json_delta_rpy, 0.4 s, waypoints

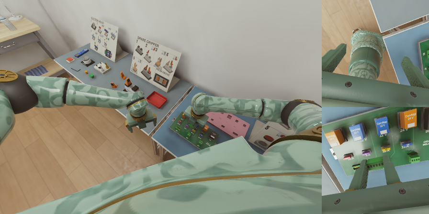R 309 -276 96, 0 -1 -100, -83 -56 0, 29. L 348 -8 157, 0 0 -100, 0 -100 0, 110. Base. Camera 86 -21 700, 54 -17 -83, -30 -96 0

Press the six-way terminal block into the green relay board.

{"right": {"position": {"x": 24.9, "y": 61.2, "z": -30.2}, "rotation": {"roll": 0.1, "pitch": -0.2, "yaw": 0.6}, "grip": 0.00}, "left": {"position": {"x": 0.0, "y": 0.0, "z": -0.1}}}
